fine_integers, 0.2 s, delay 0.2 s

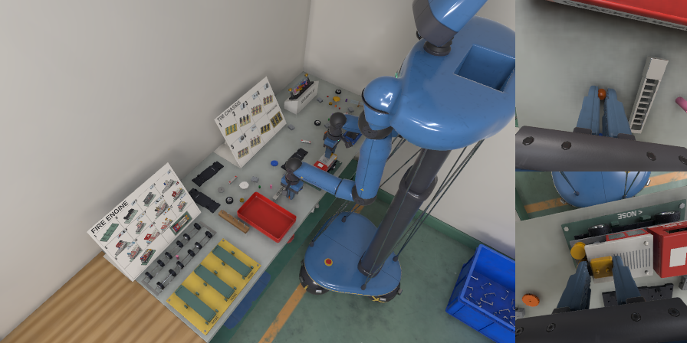R 302 -44 107, 1 0 -100, 0 100 0, 32. L 345 232 16, 0 0 -100, 100 0 0, 11. Base. Camera -128 1117 1444, 38 -50 -78, -80 -61 0
30220,-4405,10739,74,31350,-63,3215,34538,23160,1583,-22196,-22183,4,1104,0,0,0

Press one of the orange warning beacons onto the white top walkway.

30303,-4356,10941,148,31429,47,4715,34632,23227,1461,-22200,-22189,-9,0,4,12,1
